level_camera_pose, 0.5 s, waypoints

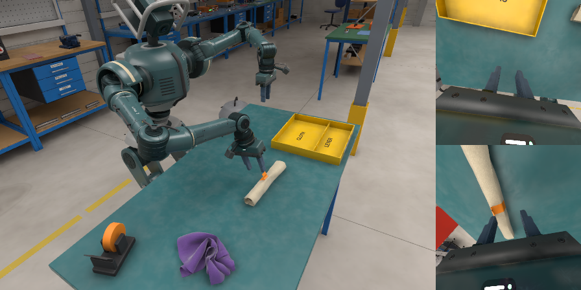R 113 622 821, 31 95 2, -79 24 57, 50. L 195 490 1173, 0 100 -1, -58 0 -82, 32. Base. Camera 693, -3 53 85, 100 5 0
R528656455531595502421524557050 L549623543500600499442500418032 B500500500

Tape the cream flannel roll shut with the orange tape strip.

R526662457538592497424534555050
